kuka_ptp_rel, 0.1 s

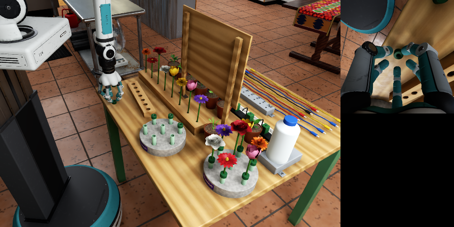R joints -45 59 126 -1 -4 32, 294 235 839, 0 0 -100, 97 24 0, 40, tips 0 -28 146, 26 -9 146, 17 23 147, -16 22 147, -26 -8 147. Torso joints 880. Base. Camera 669 -820 1578, -6 79 -61, 100 8 1

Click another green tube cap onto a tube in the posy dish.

PTP_REL {A1 0.01, A2 0.59, A3 -0.47, A4 0.01, A5 -0.11, A6 -0.02}
